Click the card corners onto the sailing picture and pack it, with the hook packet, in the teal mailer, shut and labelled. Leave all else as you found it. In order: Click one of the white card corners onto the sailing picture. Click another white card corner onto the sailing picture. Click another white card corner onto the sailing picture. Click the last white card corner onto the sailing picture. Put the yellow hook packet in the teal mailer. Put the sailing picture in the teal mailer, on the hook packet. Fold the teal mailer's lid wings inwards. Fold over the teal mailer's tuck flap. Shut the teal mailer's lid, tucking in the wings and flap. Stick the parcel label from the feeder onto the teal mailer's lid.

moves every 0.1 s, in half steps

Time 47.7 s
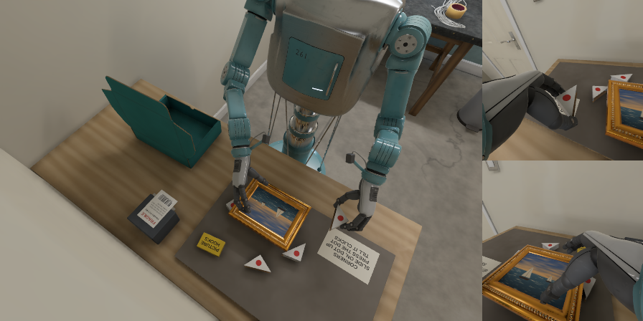C558 R511697340553575459446492416096t515488623i521606624m504606625e492672453 L574693324451586489477499597050t515486625i521420626m505422625e631688404

R503530495 L469508542501440498500e460514526
R501526498 L470518540501440498500e473506508
R500520500 L471532536500446500500t501495499m499500500e480502501
R500518500 L470546533500454500500e484500499
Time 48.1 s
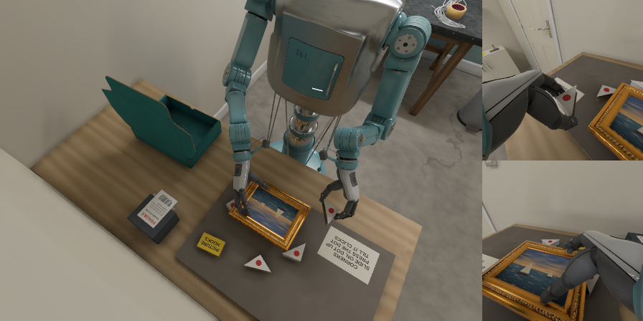C558 R511702339553574459445493417096t515488623i521606624m504606625e494673452 L568698331459587471441499580050t515486624i521419626m504422625e624690408

R500514500 L475550526498472499500e496498495
R500510500 L482548516498488499500e504500501
R500508500 L490536508e505502503
R500510500 L493522503502500501500
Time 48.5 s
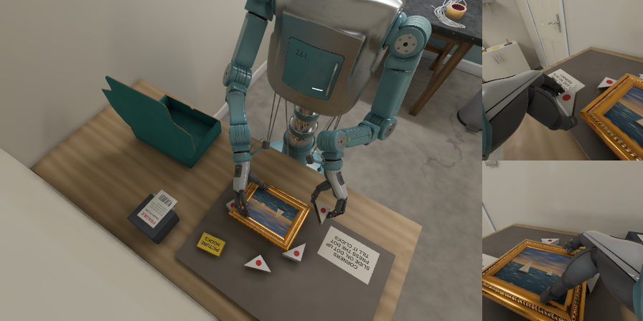C558 R511704339553574458445492417096t516488623i521606624m505606625e494673452 L565706334463586466433500575050t515486624i521419626m504422625e624690408

L497510501
Rt499500500
Rm498500500
hold
Rt498500500
hold
Rm498501500
hold
Rt497500500m497501500
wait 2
